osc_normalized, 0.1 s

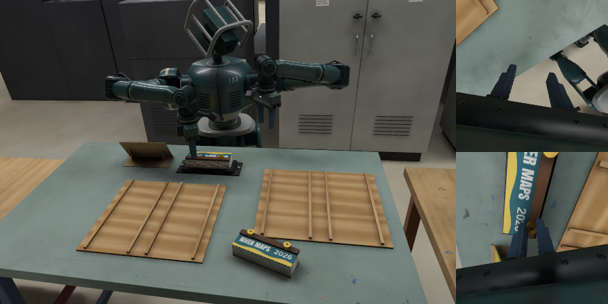R 454 -89 76, 1 0 -100, 97 24 1, 16. L 359 175 129, 1 -1 -100, -84 -55 0, 50. Base. Camera 1509 87 696, -86 -4 -51, -1 100 -7

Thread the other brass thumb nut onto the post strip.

[0.000, 0.000, 0.000, 0.000, 0.000, 0.000, 0.83, 0.000, 0.000, 0.000, 0.000, 0.000, 0.000, 0.09, 0.000, 0.000, 0.000]
